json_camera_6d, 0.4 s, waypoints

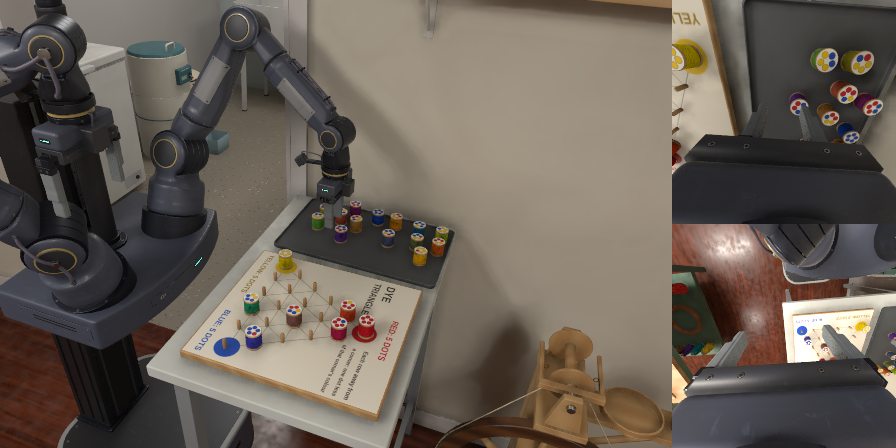R -383 -53 822, -4 84 55, 35 -50 79, 110. L -6 -16 1309, -4 84 55, 40 -49 78, 46. Base. Camera 791, 4 -84 -55
{"right": {"position": [-0.383, -0.053, 0.822], "rotation": [-0.938, -0.218, 0.270, 0.345, -0.504, 0.792], "gripper": 0.110}, "left": {"position": [-0.006, -0.016, 1.309], "rotation": [-0.918, -0.246, 0.312, 0.395, -0.490, 0.777], "gripper": 0.046}, "base": [0.000, 0.000, 0.000]}

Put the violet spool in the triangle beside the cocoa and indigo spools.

{"right": {"position": [-0.383, -0.053, 0.822], "rotation": [-0.938, -0.218, 0.270, 0.345, -0.503, 0.792], "gripper": 0.110}, "left": {"position": [0.014, -0.008, 1.339], "rotation": [-0.925, -0.234, 0.299, 0.378, -0.495, 0.782], "gripper": 0.046}, "base": [0.000, 0.000, 0.000]}
